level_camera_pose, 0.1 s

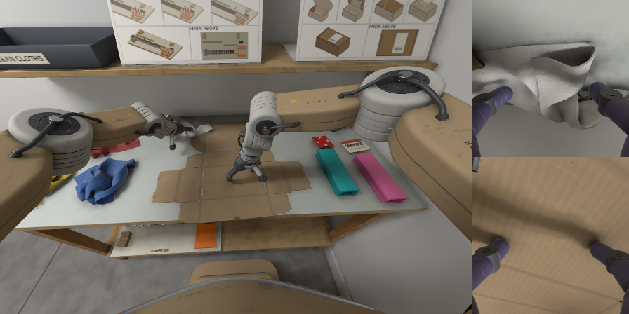R 23 490 342, -13 97 20, -87 -1 -50, 79, tips 0 -48 146, 0 48 147. L -266 486 590, -7 69 72, -100 0 -9, 74, tips 0 46 146, 0 -45 146. Base. Head -3 49. Camera 1309, 0 75 66, 100 0 0
R506623335487597520413499450079t500500500i500500500 L433621398493569572400500491074t500500500i500500500 B500500500 E500500

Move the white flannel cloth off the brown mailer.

R506625335487597520413498450082i500501500 L433624399493568573400500491074
